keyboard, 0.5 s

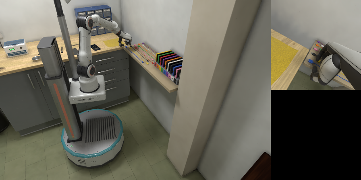R -112 799 1785, -2 99 15, 90 -5 44, 13, tips 24 42 154, 24 91 157, 9 62 105, -14 57 94, -30 55 85. Base. Camera 1728, -1 61 79, 100 1 0

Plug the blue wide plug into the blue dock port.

> d8 f19 w20 q1
